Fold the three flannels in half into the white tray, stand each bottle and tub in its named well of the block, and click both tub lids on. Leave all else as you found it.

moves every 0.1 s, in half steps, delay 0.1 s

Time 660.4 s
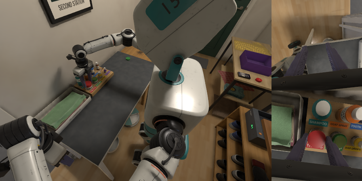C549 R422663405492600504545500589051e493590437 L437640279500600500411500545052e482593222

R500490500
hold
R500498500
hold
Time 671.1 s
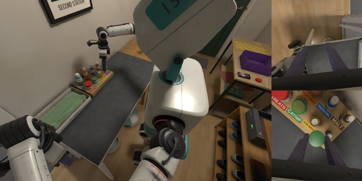C549 R446654438492600498485500599045e524586466 L437640279500600500411500545052e482593222

R455504448501484502500
R453508450500484500500
R452512451500486500500
R455518456499490503500e455504462
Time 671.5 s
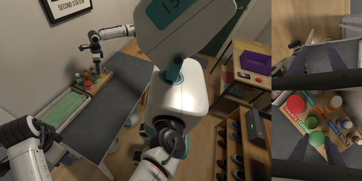C549 R435656425492600497472500596045e509587456 L437640279500600500411500545052e482593222

R462520462499494503500e466504467
R478524478
R493524492
R500514500
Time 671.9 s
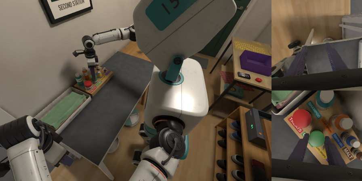C549 R430661420492600497469500595045e504589452 L437640279500600500411500545052e482593222

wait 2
R500500500
hold
R500502500
R500504500
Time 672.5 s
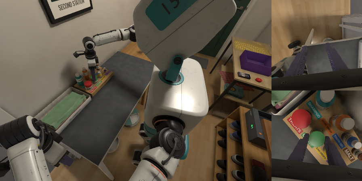C549 R430661420491600497469500595045e504589452 L437640279500600500411500545052e482593222

R500506500
R500506500
R500508500
R500508500
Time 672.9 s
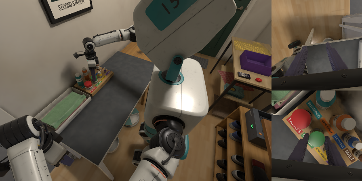C549 R430663420491600497469500595045e504590452 L437640279500600500411500545052e482593222

R500508500
R500508500
R500510500
R500514500
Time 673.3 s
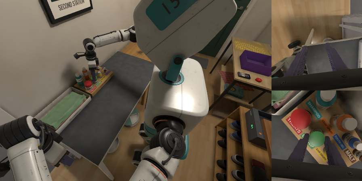C549 R430663420491600497469500595045e504590452 L437640279500600500411499545052e482593222

R500518500
R500520500
R500520500
R500522500
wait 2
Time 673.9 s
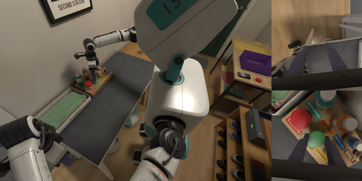C549 R430664420491600497469500595045e504591452 L437640279500600501411499545052e482593222

R500520500
R500518500
R500514500
R500510500
R500506500
R502500499
R502496499
R500492500
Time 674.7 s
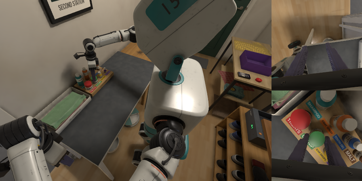C549 R430664420491600497469500595045e504590452 L437640279500600500411500545052e482593222

R500492500
R500494500
hold
hold
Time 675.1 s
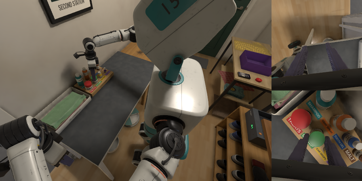C549 R430662420491600497469500595045e504590452 L437640279500600500411500545052e482593222

hold
R500502500
R500504500
R500504500
R500504500
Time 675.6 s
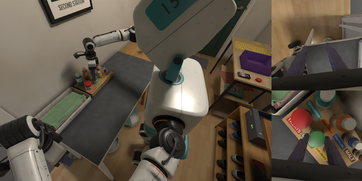C549 R430663420491600497469500595045e504590452 L437640279500600500411500545052e482593222

R500506500
hold
R500502500
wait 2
R500502500500500500510
hold
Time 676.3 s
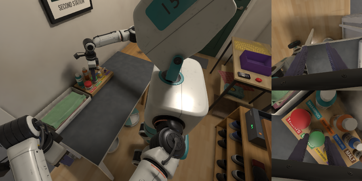C549 R430664420491600497469500595045e504591452 L437640279500600500411500545052e482593222

hold
hold
R500500500
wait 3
R500484500
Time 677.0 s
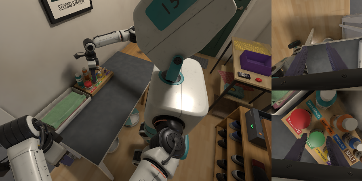C549 R430664420491600497469500595055e504591452 L437640279500600500411500545052e482593222

R503468501500500500503e504478499 L500500500500500500503
R510458503
R518456504501500502511 L500500500500500500512
R536460507
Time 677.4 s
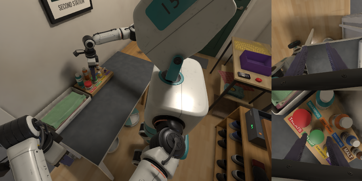C549 R431658421491600497469500595055e505587452 L437640279500600500411500545055e482593222

R556466510499500503519 L500500500500500500509
R570470514498500505500
R578474518498500505507 L500500500500500500508
R579482520
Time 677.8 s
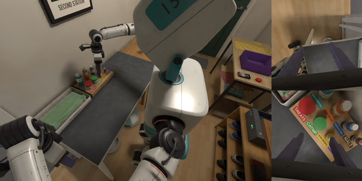C549 R444649423487599496469500595081e520584464 L437640279500600501411500545081e482593222

R573486521498500501506e567498536 L500500500500500500506
R567486523
R566486526500500500507 L502500499500500500507
R567488528
